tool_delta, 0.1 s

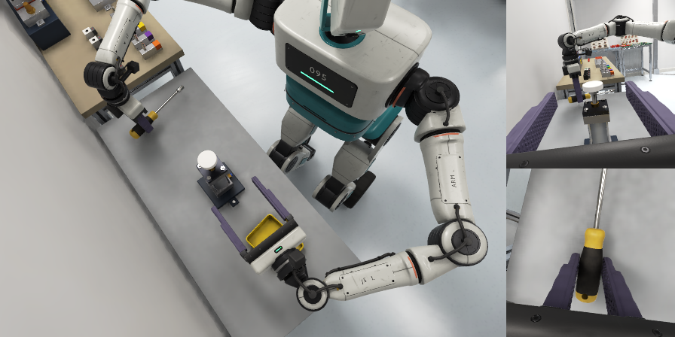R -424 913 528, 2 100 4, 76 1 -65, 33. L -103 737 229, -60 0 80, 80 -1 60, 101. Base. Camera 961, -8 92 37, 100 9 0

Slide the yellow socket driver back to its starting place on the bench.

R496486510500498524467 L500500500
